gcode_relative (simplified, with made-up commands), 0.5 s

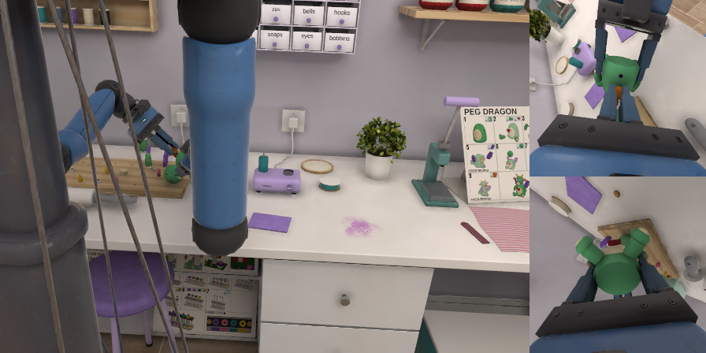R 540 44 134, 67 56 -49, -73 36 -58, 72. L 551 99 159, 13 -73 -67, -73 39 -56, 11. Base. Camera -530 -437 626, 88 21 -42, 25 -97 4

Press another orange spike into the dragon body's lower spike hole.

T1 G91 G1 X0.0 Y0.0 Z0.0 A0.0 B0.0 C0.0 S61.5
T2 G91 G1 X-1.5 Y-7.7 Z-3.1 A0.0 B0.0 C0.0 S0.0
